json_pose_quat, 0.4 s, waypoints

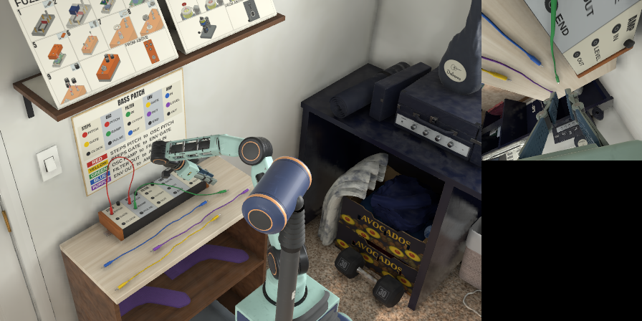R 535 -126 97, -13 -68 -72, 95 -30 11, 20. Base. Camera -744 1004 1532, 55 -56 -62, -70 -71 1
{"arm": {"position": [0.535, -0.126, 0.097], "rotation": [0.261, 0.761, 0.529, -0.269], "gripper": 0.020}, "base": [0.000, 0.000, 0.000]}

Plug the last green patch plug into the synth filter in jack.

{"arm": {"position": [0.532, -0.149, 0.054], "rotation": [0.229, 0.758, 0.515, -0.328]}}
